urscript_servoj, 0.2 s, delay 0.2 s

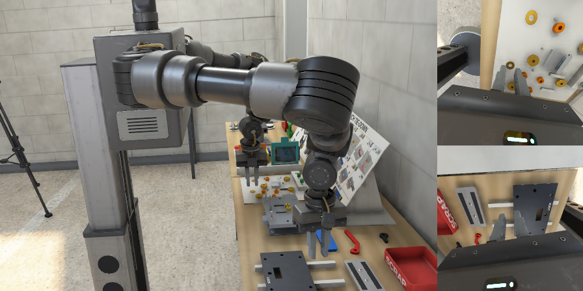R joints 91 37 -124 113 -58 -12 61, 438 -279 95, 0 0 -100, -98 -19 0, 19. L joints 75 38 -121 125 -62 -32 81, 329 261 39, 0 0 -100, 100 0 0, 19. Torso joints 860. Base. Camera 232 -1069 637, -1 95 -32, 100 -1 -6
servoj([1.5863, 0.6513, -2.1728, 1.9658, -1.0096, -0.2012, 1.0618]) # right
rq_move(210) # right
servoj([1.3088, 0.6705, -2.1049, 2.1736, -1.0746, -0.5544, 1.4203]) # left
rq_move(212) # left
set_torso([0.860])
set_base([0.000, 0.000, 0.0000])

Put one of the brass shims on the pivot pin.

servoj([1.3014, 0.6691, -2.1047, 2.1627, -1.0696, -0.5554, 1.4110]) # left
rq_move(191) # left
set_base([0.000, 0.000, 0.0002])
